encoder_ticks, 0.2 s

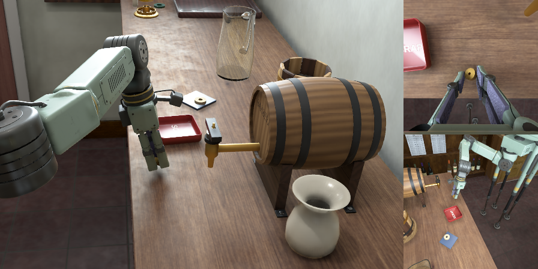R joints 63 104 -85 117 -89 83 72, 711 -43 33, 23 -7 -97, -29 -96 0, 25. Torso joints 580. Camera 387 -866 637, 39 76 -52, 90 -43 6
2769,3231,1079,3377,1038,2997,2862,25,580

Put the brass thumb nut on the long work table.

2770,3227,1073,3381,1032,2993,2864,19,581
